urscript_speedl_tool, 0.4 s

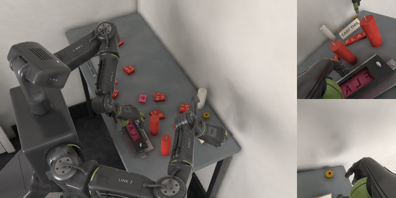R 265 1038 680, 15 94 31, 97 -8 -24, 27, tips 15 18 124, 15 76 125, 6 43 74, -10 40 67, -22 39 60. L -70 1071 747, -2 100 0, -91 -1 -42, 67, tips 15 -5 125, 24 -88 126, 7 -87 125, -10 -40 62, -22 -40 56. Base. Camera 1116, 0 76 65, 100 0 0

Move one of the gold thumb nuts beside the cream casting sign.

speedl(in_tool([0.085, 0.092, 0.091, -0.03, 0.32, 0.43]), a=5) # right
rq_move(184) # right
set_thumb([0.000, 0.000, 0.000]) # right
set_index([0.000, 0.000, 0.000]) # right
set_middle([0.000, 0.000, 0.000]) # right
set_ring([0.000, 0.000, 0.000]) # right
set_little([0.000, 0.000, 0.000]) # right
speedl(in_tool([-0.001, 0.000, -0.050, 0.00, 0.00, 0.00]), a=5) # left
rq_move(80) # left
set_thumb([0.000, 0.000, 0.000]) # left
set_index([0.000, 0.000, 0.000]) # left
set_middle([0.000, 0.000, 0.000]) # left
set_ring([0.000, 0.000, 0.006]) # left
set_little([0.001, 0.000, 0.007]) # left
set_base([0.000, 0.000, 0.000])
